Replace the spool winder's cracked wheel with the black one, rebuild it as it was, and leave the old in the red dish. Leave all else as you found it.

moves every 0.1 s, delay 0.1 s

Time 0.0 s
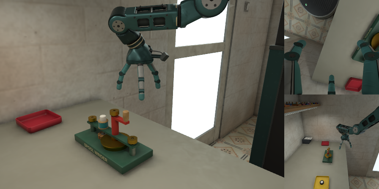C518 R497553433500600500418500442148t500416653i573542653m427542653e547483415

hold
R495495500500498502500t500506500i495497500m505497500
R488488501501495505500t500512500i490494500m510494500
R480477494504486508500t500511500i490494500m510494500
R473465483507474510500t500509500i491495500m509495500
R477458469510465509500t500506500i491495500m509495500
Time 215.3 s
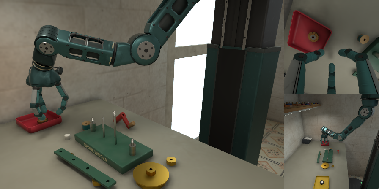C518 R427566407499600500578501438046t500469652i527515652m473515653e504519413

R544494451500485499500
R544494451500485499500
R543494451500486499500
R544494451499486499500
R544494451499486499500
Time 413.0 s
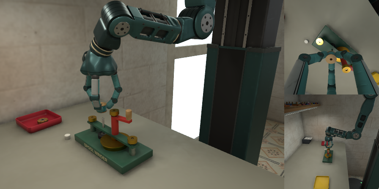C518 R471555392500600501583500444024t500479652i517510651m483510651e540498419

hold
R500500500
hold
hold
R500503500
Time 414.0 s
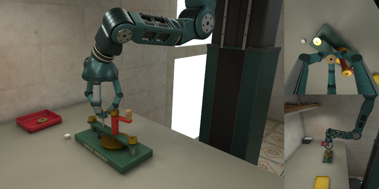C518 R472558392500600500583500444024t500479652i517510651m483510651e540498420

Ri492494496m508494496
hold
Ri492494496m508494496
Ri492494496m508494496
Ri492494496m508494496
Ri492494496m508494496
R500501500i492494496m508494496
R500508500i492494496m508494496
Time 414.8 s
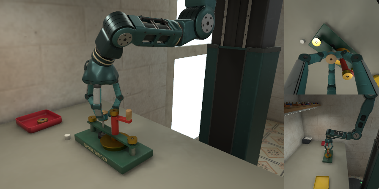C518 R472560392500600500583500444024t500479652i517510651m483510651e540498420

R500514500i492494496m507494496
R500516500i492494496m507494496
R500513500t500506498i494496497m506495497
R500508500t500502499i498498499m502498499
Rt500499500i501500500m499500500
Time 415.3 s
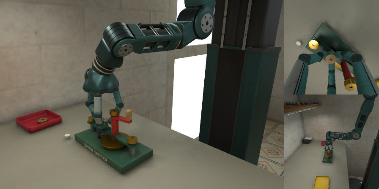C518 R472566392500600500583500444025t500478652i517510652m482510651e540498419

Rt500499500i501501500m499501500
Rt500498500i502501500m498501500
Rt500498500i502501500m498501500
Rt500496500i503502500m497502500
Rt500497500i504502500m497502500
Rm497502500
R500498500i503502501m497501501
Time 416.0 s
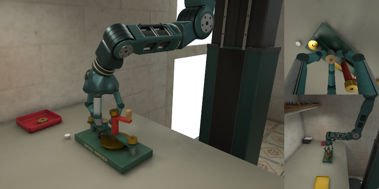C518 R472566392500600500583500444035t500473652i522513652m478513651e540498419

R500491500t500499501
R499483500
R497475501t500499500
R492473502t500503500i498499500m502499500
R478483505t500503499i498499499m502499499
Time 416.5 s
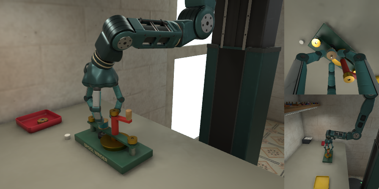C518 R470557392500600500583500444038t500473652i524514653m477514652e539498419

R464497509t500506499i494496498m506496498
R452511512500499500500t500503500i497498500m503498500
R448521513t500502499i497498499m503498499
R451528513t500500501i501500501m499501501
R459531511t500502500i498499500m502499500
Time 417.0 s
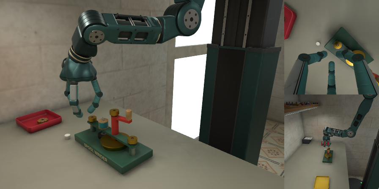C518 R448563398501600500583499445028t500478652i519511651m481511651e522493414

R474528507t500505499i494497498m505497498
R488522503t500499501i500500501m500500501
R497513501t500498501i502501501m498501501
R499505500t500497501
hold
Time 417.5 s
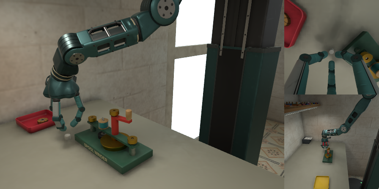C518 R441572400500600500583500445028t500478653i519511652m481511652e512488412

hold
hold
R501509500
R501517500
R500521500
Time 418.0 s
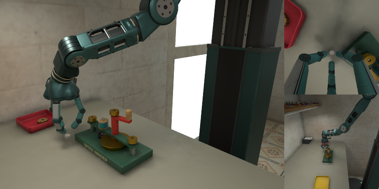C518 R441577400500600500583500445029t500477653i519511652m480511652e510487411

R499519499
R500513500
hold
hold
R501500500t500503500i498499500m502499500
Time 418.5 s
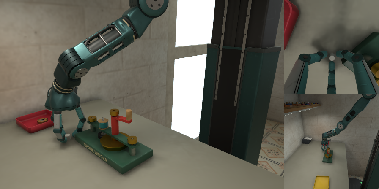C518 R441581400500600500583500445029t500478653i519511652m480511652e504483409

Rt500505500i496498500m504498500
Rt500505500
Rt500505500i496497500m504498500
Rt500504500i496497500m504498500
Rt500503499i497498499m503498499
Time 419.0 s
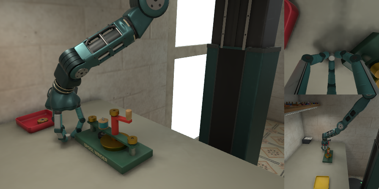C518 R441581400500600500583500445017t500485653i515508653m485509653e504483409

Rt500506497i492496496m508496496
Rt500509495i488493493m512493493
hold
hold
R499491500
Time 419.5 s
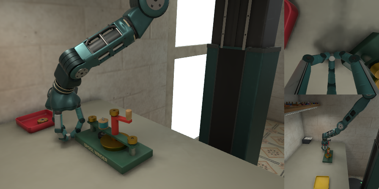C518 R441581400500600500583500445013t500486651i513508652m487508651e504483409

R500481500500499500500
R506473499m510494495
R513469497500498500500
R523467494500496500500
R532467491500495500500
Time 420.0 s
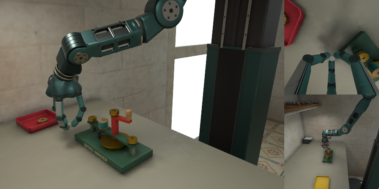C518 R447566398499600500586500448013t500486651i513508652m487508651e519492414

R541467489500493499500
R547468487500492499500
R548475488500492499500
R543485489500493499500
R529499493
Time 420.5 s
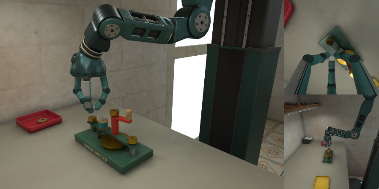C518 R467554393500600500591500459013t500486651i513508652m487508651e540498420

R515509496500498500500
R505509498
R501504499500499499500
hold
R500500500
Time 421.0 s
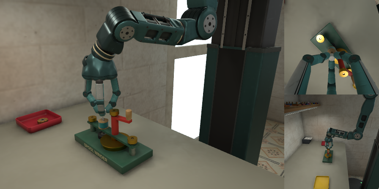C518 R471557392500600500592500461013t500486651i513508652m487508651e542498421

hold
hold
R500504500
R499507500
R500509500
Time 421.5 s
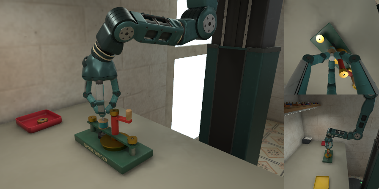C518 R471558392501600500592500461013t500486651i513508652m487508651e542498421

R500508500
R500505500500500501500
R500502500
hold
hold
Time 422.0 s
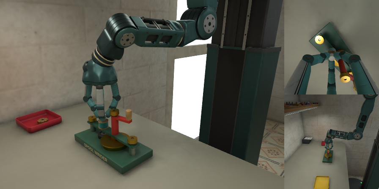C518 R471560392500600500592500461013t500486651i513508652m487508651e542498421

R500502500
R500504500t500506497i492495495m508496496
R500504500t500502499i497498499m503498499
Rt500499500i501500500m499500500
Rt500499500i501501500m499501500
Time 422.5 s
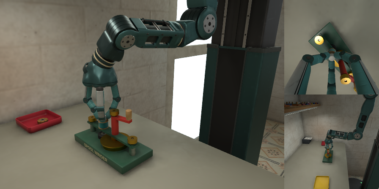C518 R471561392500600500592500461016t500485652i514508652m486508652e542498421

Rt500498500i502501500m498501500
Rt500498500i502501500m498501500
Rt500498500i502501500m498501500
Rt500498500
Rt500498500i501501500m498501500
R500498500t500498501
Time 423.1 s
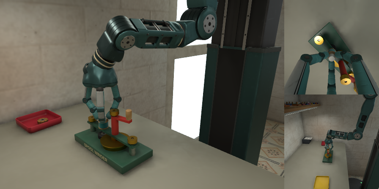C518 R471562392500600500592500461022t500481652i517510652m484509652e542498421

R500492500i501501501m499501501
R500487500t500502501i499499501m501499501
R500486500t500505500i497498501m503498501
R500489500t500506500i495497500m504498500
R500494500t500506500i495497500m505497500
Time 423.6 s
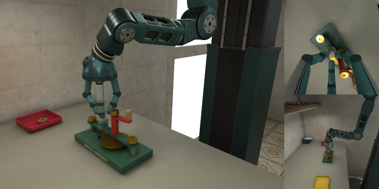C518 R471556392500600500592500461016t500485653i514508653m485508653e542498421

R500498500t500505500i495497500m505497500
Rt500506500i495497500m505497500
Rt500506500i495497500m505497500
Rt500506500i494497500m505497500
Ri494497500m505497500
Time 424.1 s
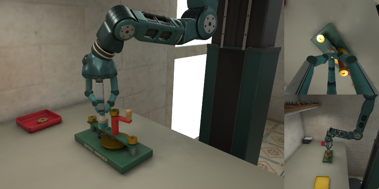C518 R471556392500600500592500461002t500492653i508505653m491505653e542498421

Rt500503499i497498499m503499499
Rt500507497i493496496m507496496
R500503500t500506497m506497497
R500507500t500506497i493496496m506496497
R500510500
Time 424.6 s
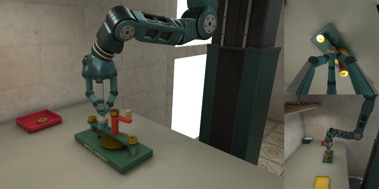C518 R471557392499600500592501461000t500493654i507504653m493504653e542498421

R500510500
R501513500
R501515501t500505497i494497497
R501515500
hold
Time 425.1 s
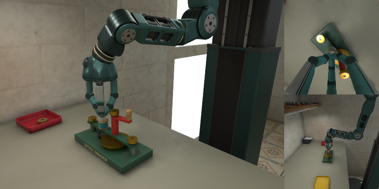C518 R471558391498600500592501461000t500493653i507504652m493504653e542498421

hold
R501509501
R501504501i495497498
R501501501t500504498
R501498501m505497497
R501497501t500499498i500500498m501500498
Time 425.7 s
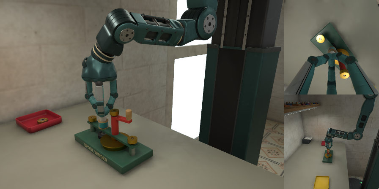C518 R471558392500600500592500461000t500493653i507504653m493504653e542498421

Rt500490499i507504499m493504499
Rt500485500i512507500m488507500
Ri512507501
Rt500493500i508504501
hold
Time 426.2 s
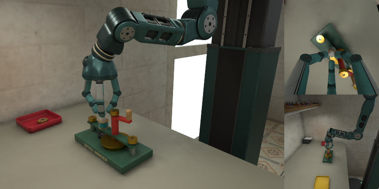C518 R471557392500600500592500461027t500478652i519511653m481511653e542498421

hold
hold
Ri499500500
R500501500t500501501m501500500
R500505499
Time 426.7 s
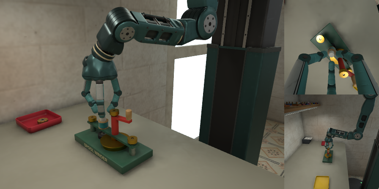C518 R471557392500600500592500461027t500478653i519511653m481511653e542498421

R500508500t500501500
R500510500
R500510500t500504500i497498500m503498500
Rt500505500i495497500m505497500
Rt500505500
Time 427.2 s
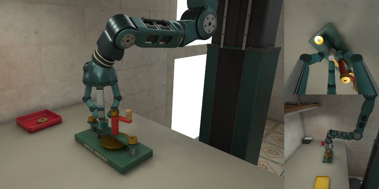C518 R471561392500600500592500461021t500482653i517510653m483510653e542498421

R500500500t500502499i497498499m503499499
Rt500505498i494496497m506496497
Rt500506497i493496496m507496496
Rt500505498i495497497m506497497
R500499500
R500497500
hold
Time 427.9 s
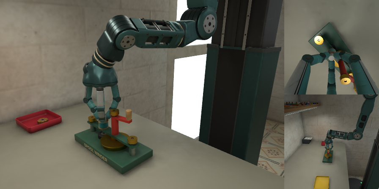C518 R471561392500600500592500461015t500484652i513508652m487508652e542498421

Rt500505498i495497497
Rt500506498i494496497m507496497
Rt500506497m507496496
Ri493496497
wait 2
R500499500t500503499i497498498m504498498
R500500500t500500501i500500499m500500501
Rt500499500i501501500m499500500
Rt500498500i501501500m499501500
Rt500498499i502501500m498501499
Rt500497500i502501500m497501500
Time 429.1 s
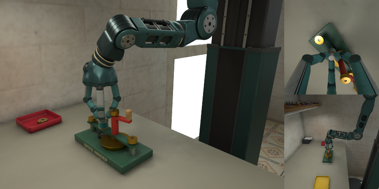C518 R471561392500600500592500461018t500483652i515509652m485509652e542498421

Rt500496500i503502500m496502500
Ri503502500
R500499500
R500491500t500499500
R501482500t500499500m499501500
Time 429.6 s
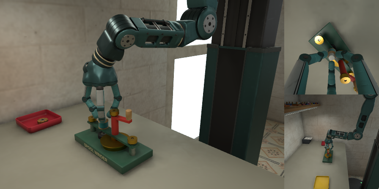C518 R471560392500600500592500461026t500479652i518511652m482511652e542498421

R503473501
R508467503t500497500i503502500m497502500
R517460508t500492500i508504500m493504500
R527456512t500487500i512507500m488507500
R530458513t500483500i515509500m485509500
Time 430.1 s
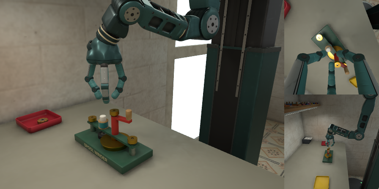C518 R479540395499600500592501461046t500468652i527515652m473516652e547499424

R529466513t500486500i513507500m487507500
R521481510
R514493506
hold
hold
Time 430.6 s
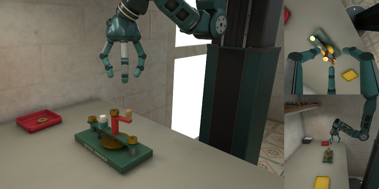C518 R487532399499600500592501461070t500457652i537521652m463521652e553499429

R500501500
hold
hold
hold
hold
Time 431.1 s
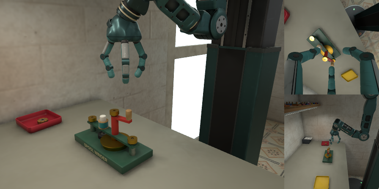C518 R487533399500600500592500461070t500457652i537522652m463522652e553499429

hold
hold
hold
hold
hold
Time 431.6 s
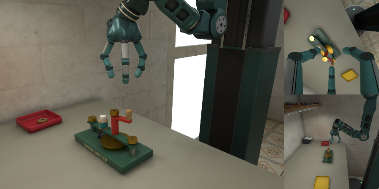C518 R487533399500600500592500461070t500457652i537522652m463522652e553499429

done
